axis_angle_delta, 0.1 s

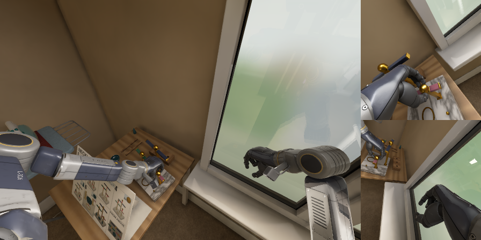R 423 -240 1063, 0 0 -100, 91 42 0, 11, tips 15 29 124, 15 65 125, 6 43 74, -10 40 66, -22 39 60. L 491 153 877, 11 -2 -99, -87 47 -10, 22, tips 15 -27 125, 24 -65 126, 6 -63 125, -10 -40 58, -22 -41 52. Base. Head 4 39. Camera 119 6 1544, 77 6 -63, 7 -100 0

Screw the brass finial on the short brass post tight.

right position: 0.0 0.0 0.0; thumb: 0.0 0.0 0.0; index: 0.0 -0.1 0.0; middle: 0.0 0.0 -0.1; little: 0.1 0.0 -0.1
left position: 0.1 -0.1 0.0; rotation: 0.00 0.01 1.00 15.4; gripper: 2.9; thumb: 0.0 0.3 0.0; index: 0.0 -0.5 0.0; middle: 0.0 -0.5 0.0; ring: 0.0 0.0 0.1; little: 0.0 0.0 0.1
